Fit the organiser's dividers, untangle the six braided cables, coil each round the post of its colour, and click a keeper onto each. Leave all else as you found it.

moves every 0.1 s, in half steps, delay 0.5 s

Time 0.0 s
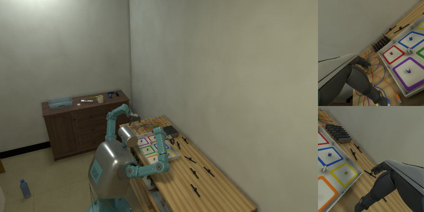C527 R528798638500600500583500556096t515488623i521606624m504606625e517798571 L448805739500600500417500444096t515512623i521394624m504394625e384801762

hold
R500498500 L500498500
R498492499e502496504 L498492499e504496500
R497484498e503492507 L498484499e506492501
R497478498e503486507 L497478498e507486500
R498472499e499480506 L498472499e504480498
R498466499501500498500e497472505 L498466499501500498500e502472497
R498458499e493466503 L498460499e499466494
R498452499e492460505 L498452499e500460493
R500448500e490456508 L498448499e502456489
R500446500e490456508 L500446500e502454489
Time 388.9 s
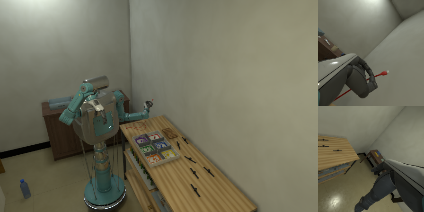C527 R409691568500600500573500431096t515488623i521606624m504606625e347700585 L489769799566489575575514436000t518462607i520449608m506455565e409801764

L473368486504484470500e615452481
L476368485504488470500e614436497
L478366486505490473500
L481368486507492474500
L483368485509496477500
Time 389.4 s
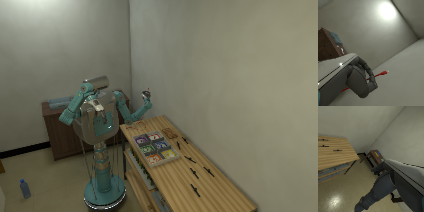C527 R409691568500600500573500431096t515488623i521606624m504606625e347700585 L478736796540478589591496458000t518462607i520449608m506455565e432801749

L485366486510500483500
L485366486511500490500
L486366484514502497500
L490366482515504502500
L493366481517506506500
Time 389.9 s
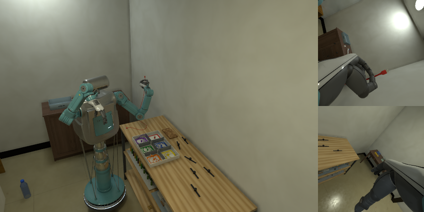C527 R409691568500600500573500431096t515488623i521606624m504606625e347700585 L472701792524466591591475467000t518462607i520449608m506455565e462783747

L495366481519506512500
L495366481519508514500
L496366479521510515500
L498366477522512514500
L500366477522512514500
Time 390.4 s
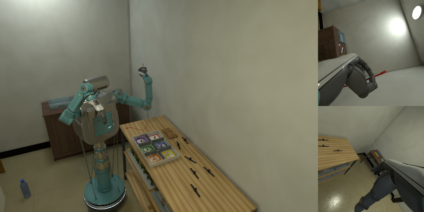C527 R409691568500600500573500431096t515488623i521606624m504606625e347700585 L468666788523457587589473463000t518462607i520449608m506455565e479755748

L501366475521514511500
L501366475521516508500
L502366473522520506500
L504368474520520505500
L504374474520522503500
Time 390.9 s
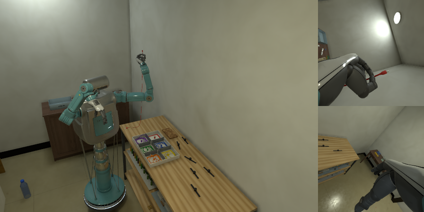C527 R409691568500600500573500431096t515488623i521606624m504606625e347700585 L467631783534447578588490454000t518462607i520449608m506455565e484729743

L503392476519522500500
L502412478518524497500
L504436482517524496500
L506458487517524496500e485478498
L504480493511518497500e495492504
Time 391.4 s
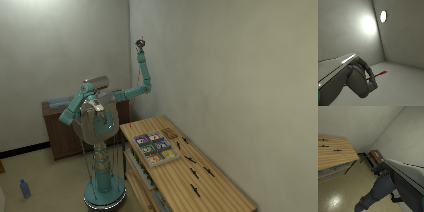C527 R409691568500600500573500431096t515488623i521606624m504606625e347700585 L467597777548440564582504442000t518462607i520449608m506455565e479702734

Le499498502
L501498498
hold
hold
hold
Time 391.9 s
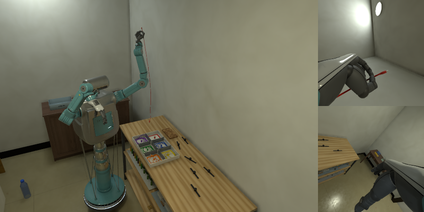C527 R409691568500600500573500431096t515488623i521606624m504606625e347700585 L468579773557431544569511428000t518462607i520449608m506455565e471687731

hold
hold
hold
hold
hold
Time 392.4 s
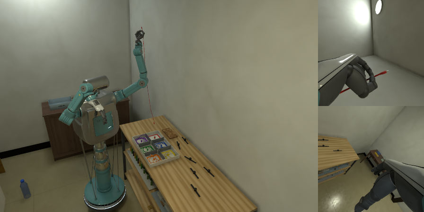C527 R409691568500600500573500431096t515488623i521606624m504606625e347700585 L468578773558431543568512427000t518462607i520449608m506455565e471687731

hold
hold
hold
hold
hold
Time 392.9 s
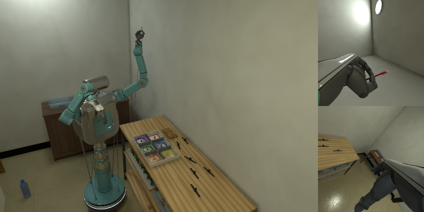C527 R409691568500600500573500431096t515488623i521606624m504606625e347700585 L468578773558431543568512427000t518462607i520449608m506455565e471687731

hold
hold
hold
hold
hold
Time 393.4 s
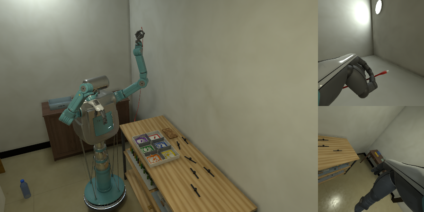C527 R409691568500600500573500431096t515488623i521606624m504606625e347700585 L468578773558431543568512427000t518462607i520449608m506455565e471687731

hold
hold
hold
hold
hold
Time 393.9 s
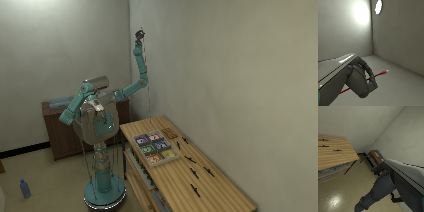C527 R409691568500600500573500431096t515488623i521606624m504606625e347700585 L468578773558431543568512427000t518462607i520449608m506455565e471687731

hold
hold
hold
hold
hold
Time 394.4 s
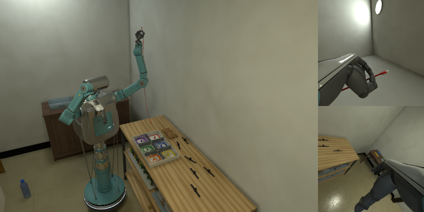C527 R409691568500600500573500431096t515488623i521606624m504606625e347700585 L468578773558431543568512427000t518462607i520449608m506455565e471687731

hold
B496501500
B485505500
B471510500
B458514501
